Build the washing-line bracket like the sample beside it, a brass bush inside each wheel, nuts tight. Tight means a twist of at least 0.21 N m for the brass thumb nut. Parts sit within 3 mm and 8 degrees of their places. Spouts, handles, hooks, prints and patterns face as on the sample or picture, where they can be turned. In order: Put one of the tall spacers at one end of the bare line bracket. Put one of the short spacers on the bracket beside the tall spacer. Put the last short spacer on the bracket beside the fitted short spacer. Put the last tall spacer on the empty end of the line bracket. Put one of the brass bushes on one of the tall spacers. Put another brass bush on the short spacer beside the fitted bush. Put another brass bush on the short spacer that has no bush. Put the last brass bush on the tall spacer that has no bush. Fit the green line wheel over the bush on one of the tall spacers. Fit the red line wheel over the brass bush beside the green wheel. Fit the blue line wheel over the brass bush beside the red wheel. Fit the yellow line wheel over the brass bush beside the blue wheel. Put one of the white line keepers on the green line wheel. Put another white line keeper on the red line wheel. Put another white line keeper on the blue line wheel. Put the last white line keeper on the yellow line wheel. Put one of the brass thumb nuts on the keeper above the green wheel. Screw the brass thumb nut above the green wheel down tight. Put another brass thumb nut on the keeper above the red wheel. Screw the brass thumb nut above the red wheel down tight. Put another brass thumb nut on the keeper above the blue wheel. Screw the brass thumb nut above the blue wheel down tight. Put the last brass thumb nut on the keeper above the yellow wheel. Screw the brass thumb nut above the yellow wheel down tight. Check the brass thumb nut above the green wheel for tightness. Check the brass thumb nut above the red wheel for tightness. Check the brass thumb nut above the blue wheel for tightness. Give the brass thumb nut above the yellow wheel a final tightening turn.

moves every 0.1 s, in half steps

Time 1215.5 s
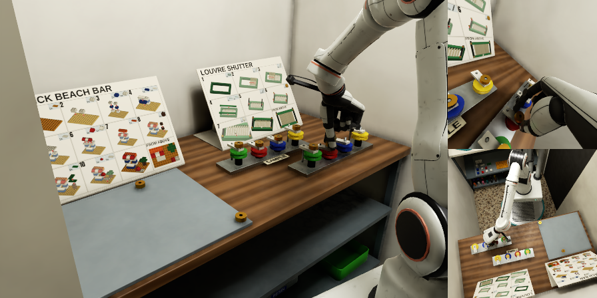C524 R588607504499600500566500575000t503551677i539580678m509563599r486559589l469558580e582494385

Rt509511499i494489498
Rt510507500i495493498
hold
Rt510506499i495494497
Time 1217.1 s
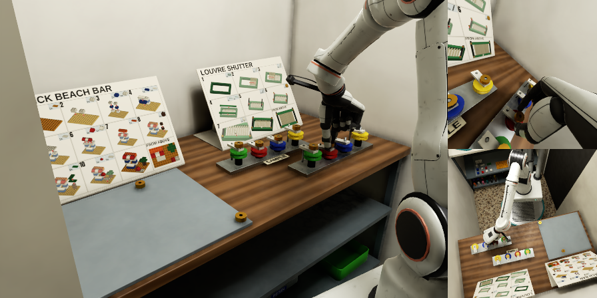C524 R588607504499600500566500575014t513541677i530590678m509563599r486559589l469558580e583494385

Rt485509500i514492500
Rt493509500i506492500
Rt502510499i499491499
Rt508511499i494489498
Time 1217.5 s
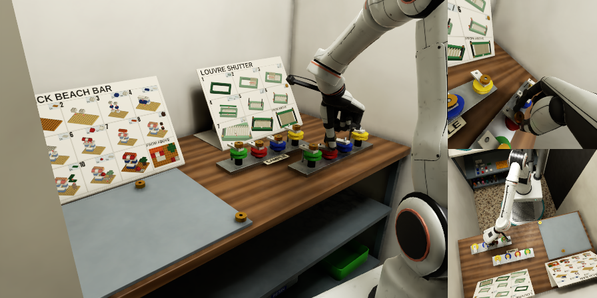C524 R588607504499600500566500575000t504552677i539580678m509563599r486559589l469558580e582494385

Rt511508500
Ri495492498
Rt510507499i495493497
Rt511507498i494493496
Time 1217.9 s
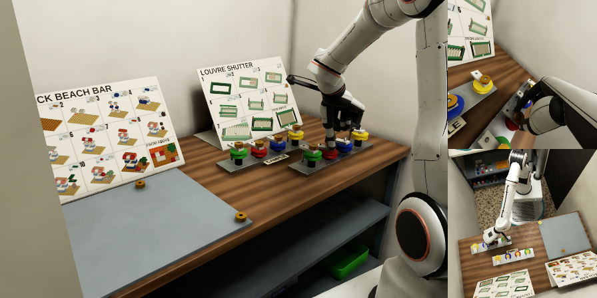C524 R588607504499600500566500575001t506550677i535582679m509563599r486559589l469558580e583494385

Rt513506497i494493496
Rt514507497i493492496
Rt514509498i493491497
Rt513510497i494490496
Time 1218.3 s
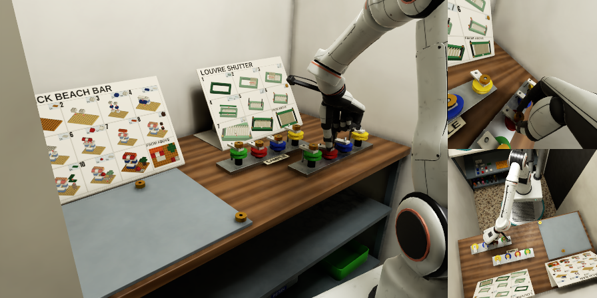C524 R588607504499600500566500575008t516545677i526587679m509563599r486559589l469558580e583494385

Rt511512497i496489497
Rt504500499i496500499
Rt502498500i498502500
Rt501496500i500504500
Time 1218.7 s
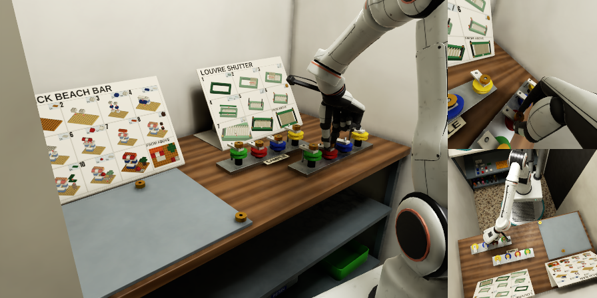C524 R588607504499600500566500575012t521543677i522589679m509563599r486559589l469558580e583494385

Rt499497500i503503500
Rt492500500i509501500
Rt485504500i514496500
Rt483508500i514492500
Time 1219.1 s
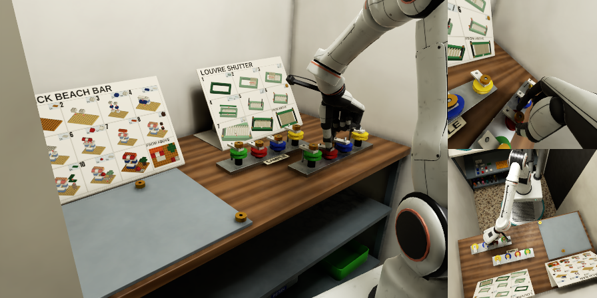C524 R588607504499600500566500575011t509543677i534588679m509563599r486559589l469558580e582494385

Rt490509499i509492499
Rt499510499i501491499
Rt507511499i496490498
Rt509511499i494489497
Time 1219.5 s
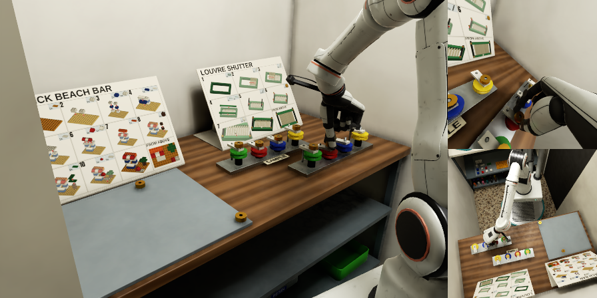C524 R588607504499600500566500575000t505552677i538579678m509563599r486559589l469558580e582494385

Rt509507500i495493498
Rt510506500
Rt511506499i495494498
Rt511506498i494494497
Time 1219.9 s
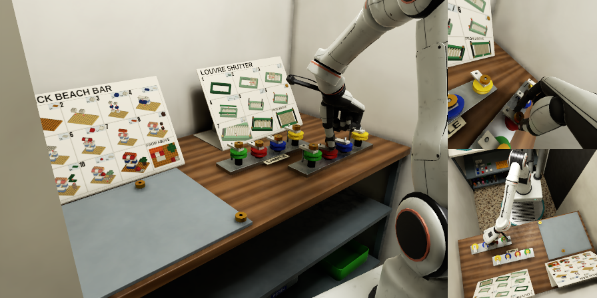C524 R588607504499600500566500575001t508550677i535582679m509563599r486559589l469558580e583494385

Rt512507497i493493496
Rt513508497i493493496
Rt513509497i494491497
Rt512510497i495490497
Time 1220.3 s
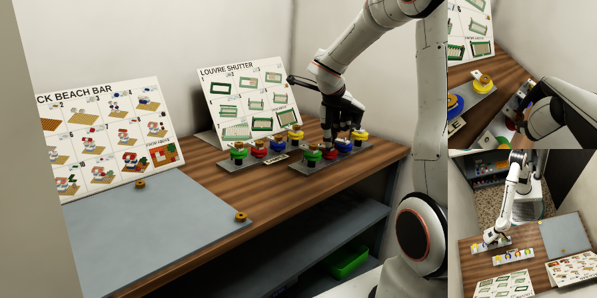C524 R588607504499600500566500575008t517545677i526586679m509563599r486559589l469558580e583494385

Ri497490497
Rt503499500i497501500
Rt502496500i499504500
Rt500496500i500505500
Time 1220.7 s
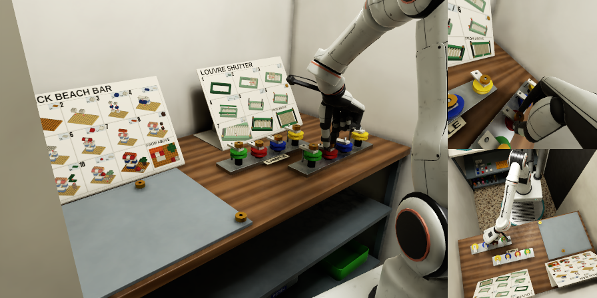C524 R588607504499600500566500575013t521542677i522589679m509563599r486559589l469558580e583494385

Rt495498499i506503499
R501500498t487503500i512499500
Rt483507500i515494500
Rt486509500i512492500
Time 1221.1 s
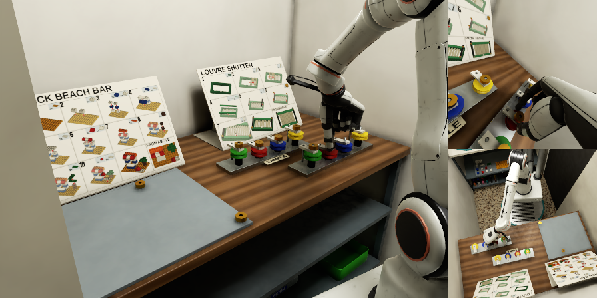C524 R588607504499600500566500575009t506545677i537587679m509563599r486559589l469558580e582494385

Rt495509499i505491499
Rt504511499i498490498
Rt509511499i494488498
Rt510507500i495492498
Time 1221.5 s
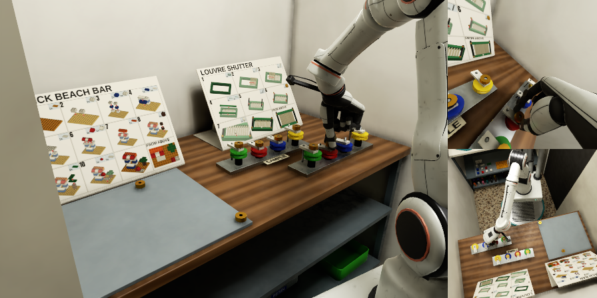C524 R588607504499600500566500575000t505552677i538580679m509563599r486559589l469558580e583494385

Rt510506500i495493498
Rt510506499
Rt511506498i494494497
Rt513506498i493494497
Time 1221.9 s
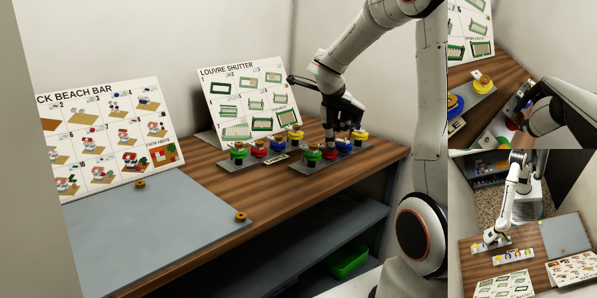C524 R588607505499600501566500575003t507549677i534583679m509563599r486559589l469558580e583494385

Rt514507497i493493496
Rt514509497i493492496
Rt513511497i494490496
Rt512512497i496489497
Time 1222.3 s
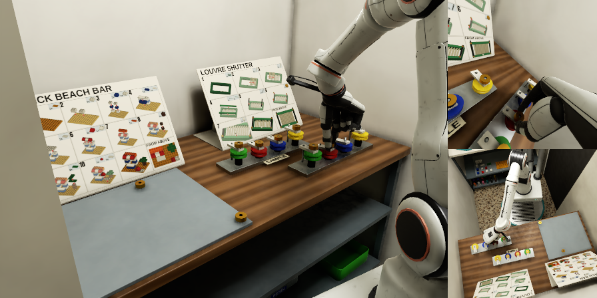C524 R588607504499600500566500575009t518544677i523587679m509563599r486559589l469558580e583494385

Rt505500500i497500500
Rt502498500i499503500
Rt500496499i500504499
Rt497498499i503503499
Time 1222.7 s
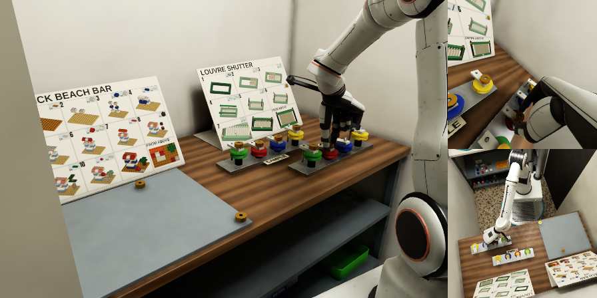C524 R588607504499600500566500575014t521541677i522590678m509563599r486559589l469558580e583494385

Rt490500500i509500500
Rt485505500i515495500
Rt485509500i515492500
Rt491509500i508491500
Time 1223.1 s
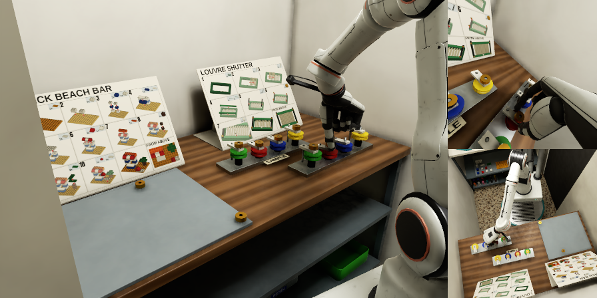C524 R588607504499600500566500575006t504547677i539585678m509563599r486559589l469558580e582494385

Rt500510499i500491499
Rt508511499i495489498
Rt509511499i494489497
Rt510506500i495493498
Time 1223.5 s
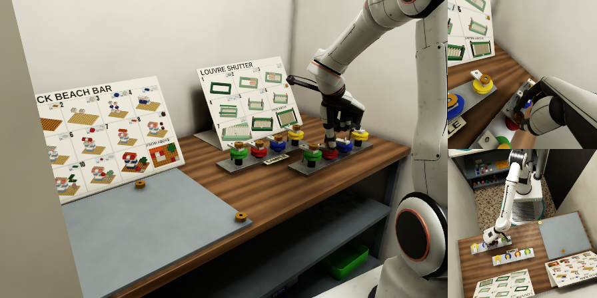C524 R588607504499600500566500575000t505552677i537580678m509563599r486559589l469558580e582494385

Rt510506499
Rt511506499i495494497
Rt512506498i494494497
Rt513507498i493493497
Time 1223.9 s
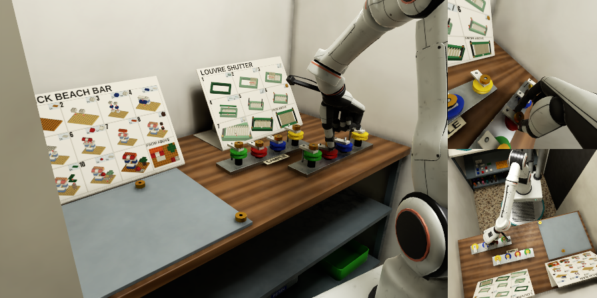C524 R588607504499600500566500575004t510548677i533584679m509563599r486559589l469558580e583494385

Rt513508497i493492497
Rt512509497i493491497
Rt511511497i495490497
Ri497490497
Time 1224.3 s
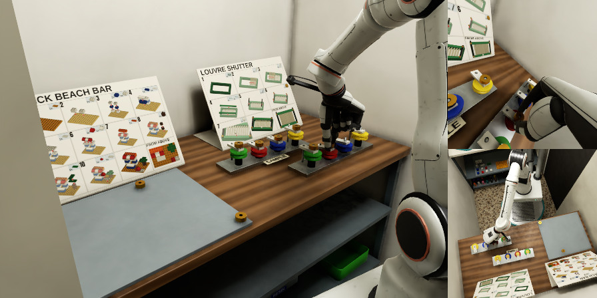C524 R588607504499600500566500575009t519544677i523586679m509563599r486559589l469558580e583494385

Rt503499499i498502499
Rt502496499i499505499
Rt499496499i501505499
Rt493499500i507502500
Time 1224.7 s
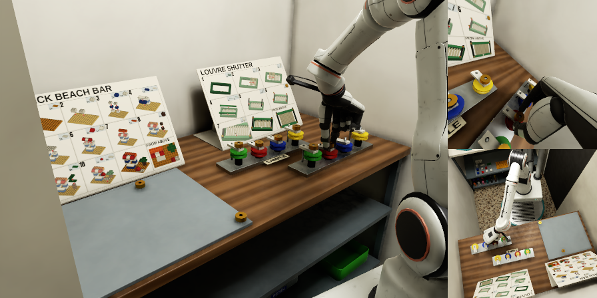C524 R588607504499600500566500575015t520541676i523591678m509563599r486559589l469558580e582494385

Rt486503500i513497500
Rt484508500i516493500
Rt488509500i511491500
Rt497510500i503491500
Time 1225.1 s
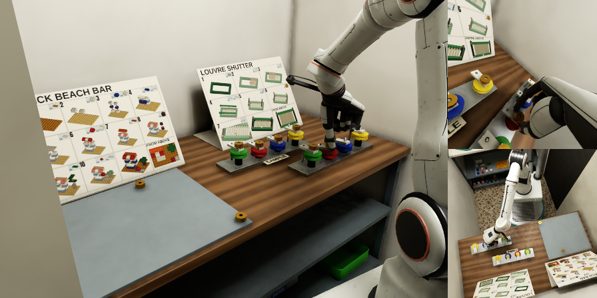C524 R588607504499600500566500575003t502548677i540583678m509563599r486559589l469558580e582494385

Rt505511499i496490498
Rt509511499i494489497
Rt510507500i495492498
Rt510506500i495493498
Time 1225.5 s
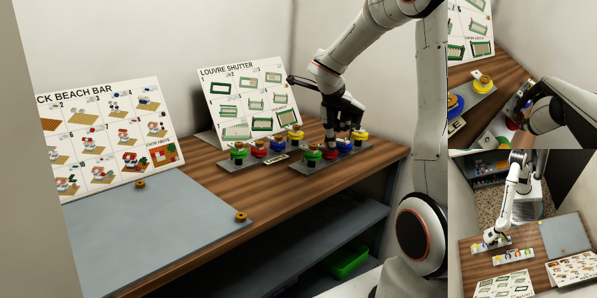C524 R588607504499600500566500575000t505552677i537580679m509563599r486559589l469558580e582494385

Rt511506499
Rt512506498i494494497
R501500498t513506497i493493496
Rt514507497i493493496
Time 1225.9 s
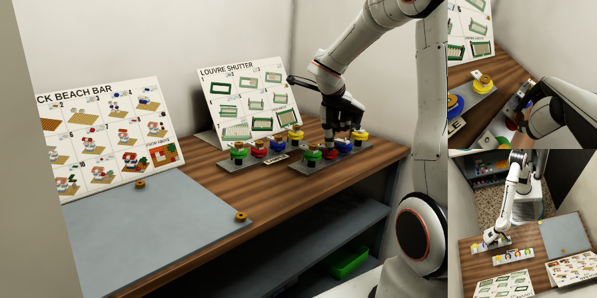C524 R588607505499600500566500575006t510547677i531585679m509563599r486559589l469558580e583494385

Rt514509497i494492496
Rt513511497i495490497
Rt511512497i496489497
Rt504500500i496500500
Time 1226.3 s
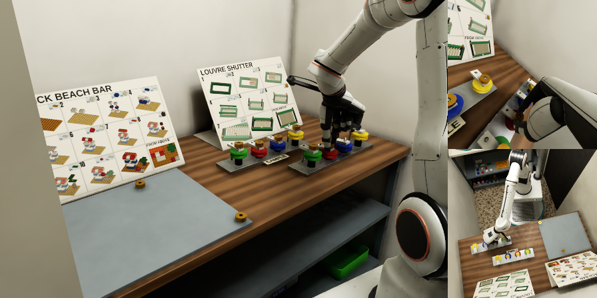C524 R589607504499600500566500575010t521544677i522587679m509563599r486559589l469558580e583494385

Rt502497500i499503500
Rt500496500i500504500
Rt496498500i505503500
Rt489502500i511499500
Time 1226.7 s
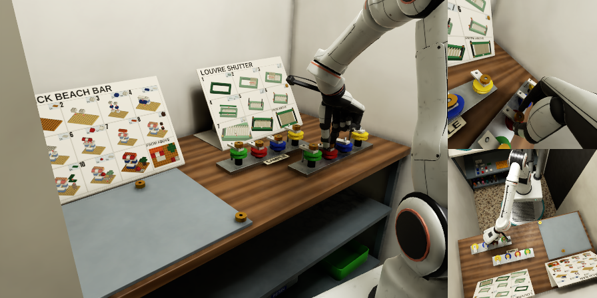C524 R588607504499600500566500575015t518540677i525591679m509563599r486559589l469558580e582494385

Rt484507500i515494500
Rt485509499i513492499
Rt493509499i506492499
Rt502510499i499491498
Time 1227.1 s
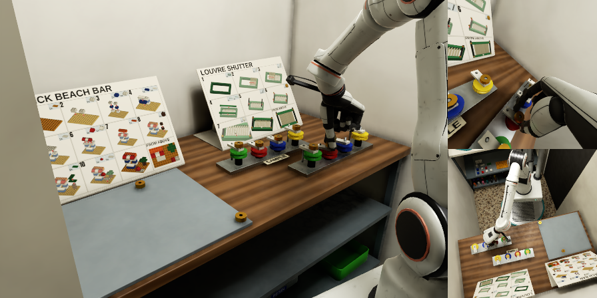C524 R588607504499600500566500575001t503550676i540582678m509563599r486559589l469558580e582494385

Rt508511499i494489498
Rt511507500
hold
Rt510506499i496493497
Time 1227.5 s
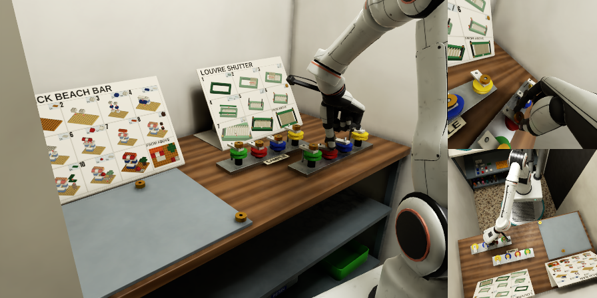C524 R588607504499600500566500575000t507551677i537581679m509563599r486559589l469558580e582494385

Rt510507499i494493497
Rt511507498i493494497
Rt512507497i493493496
Rt513508497i494492497
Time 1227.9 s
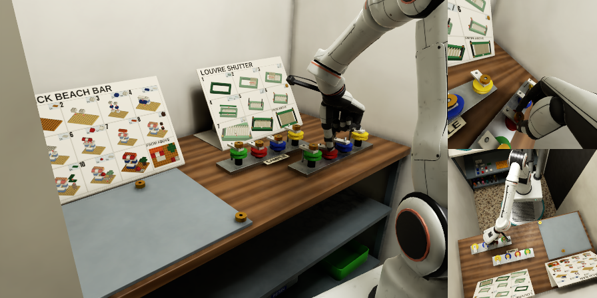C524 R588607504499600500566500575006t512547677i529585679m509563599r486559589l469558580e583494385

Rt512510497i494491497
Rt511511497i495490497
Rt505500500i496501500
Rt503498500i499503500
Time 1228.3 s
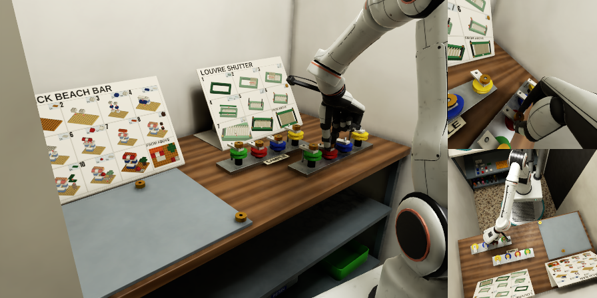C524 R588607504499600501566500575010t520544677i522588679m509563599r486559589l469558580e583494385

Rt502496499i500505499
Rt498497499i502503499
R501500498t492500500i508501500
Rt485504500i514496500
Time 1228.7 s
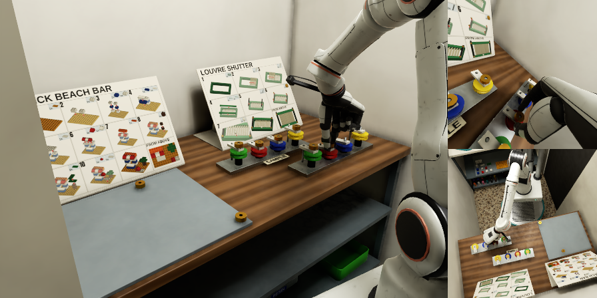C524 R588607504499600500566500575014t515541677i528591678m509563599r486559589l469558580e582494385

Rt484508500i515492500
Rt490509500i510492500
Rt499510499i502491499
Rt506511499i495490498
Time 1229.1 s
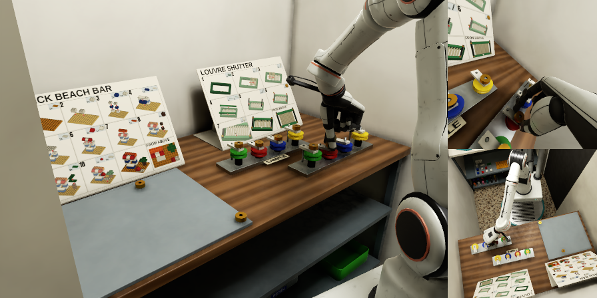C524 R588607504499600500566500575000t504552677i540580678m509563599r486559589l469558580e582494385

Rt509511499i493489497
Rt510506500i495493498
Ri496493498
Rt511506499i495494498
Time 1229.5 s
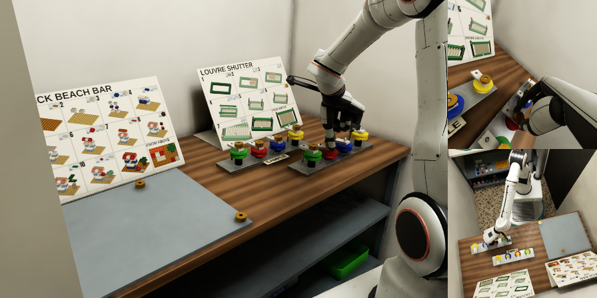C524 R588607504499600500566500575000t506551677i536581679m509563599r486559589l469558580e582494385

Rt512506498i494494497
Rt513507497i493493496
Rt513508497i493492496
Rt513509497i493491496
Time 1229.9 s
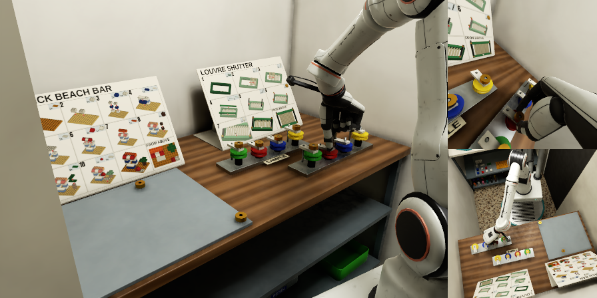C524 R588607504499600500566500575008t513545677i528586679m509563599r486559589l469558580e583494385

Rt513511497i495490497
Ri497489497
Rt504500500i498501500
Rt501497500i499504500
